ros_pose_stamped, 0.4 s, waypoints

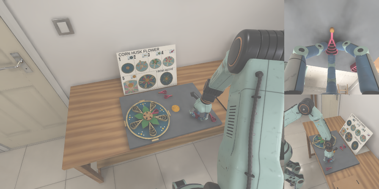R 374 -269 35, -1 0 -100, -29 -96 0, 21, tips 0 -18 146, 16 9 147, -17 9 146. Base. Camera 47 188 755, 62 -19 -76, -29 -96 0
pose: {position: {x: 0.3741, y: -0.2689, z: 0.0351}, orientation: {x: 0.989, y: -0.147, z: -0.005, w: 0.001}}
gripper: {position: 0.0210}
thumb: {thumb_x: 0.0000, thumb_y: -0.0179, thumb_z: 0.1463}
index: {index_x: 0.0161, index_y: 0.0093, index_z: 0.1465}
middle: {middle_x: -0.0166, middle_y: 0.0093, middle_z: 0.1462}
base: {forward: 0.0000, left: 0.0000, turn_left: 0.000}

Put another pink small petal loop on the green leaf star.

pose: {position: {x: 0.3743, y: -0.2684, z: 0.0442}, orientation: {x: 0.989, y: -0.147, z: -0.005, w: 0.001}}
gripper: {position: 0.0053}
thumb: {thumb_x: 0.0000, thumb_y: -0.0099, thumb_z: 0.1429}
index: {index_x: 0.0057, index_y: 0.0032, index_z: 0.1411}
middle: {middle_x: -0.0064, middle_y: 0.0038, middle_z: 0.1410}
base: {forward: 0.0001, left: 0.0000, turn_left: 0.000}
